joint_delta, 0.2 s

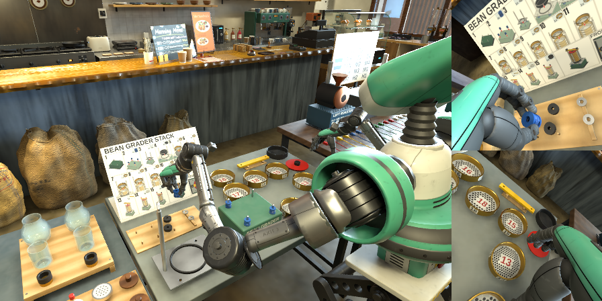R joints 22 31 -2 131 28 -101 22, 464 -248 218, 0 0 -100, 100 0 0, 96, tips 15 -12 123, 21 106 124, 4 106 125, -13 107 122, -28 104 102. L joints 43 46 -22 94 32 -80 35, 602 361 183, 1 1 -100, -95 -30 -1, 15, tips 15 -32 124, 25 -59 125, 6 -63 125, -10 -43 56, -22 -42 51. Torso joints 235. Base. Camera -212 717 790, 73 -51 -45, -56 -83 1

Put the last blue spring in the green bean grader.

L501474479576475434555486t501485495i497508498m500509497r500500500l500500500 B500500500
